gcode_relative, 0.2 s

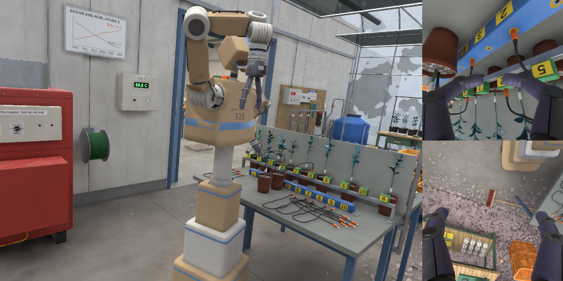R 274 -363 582, 0 0 -100, 0 100 0, 126, tips 0 -74 146, 0 74 147. L 27 611 151, 55 28 -78, -48 88 -2, 24, tips 0 21 130, 0 -20 130. Base. Camera 648 -1255 625, -49 85 -18, 85 52 9

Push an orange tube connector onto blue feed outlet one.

T1 G91 G1 X-0.4 Y-0.1 Z0.0
T2 G91 G1 X-30.5 Y-31.9 Z-17.6 A-4.0 B9.0 C-12.0 S24.6
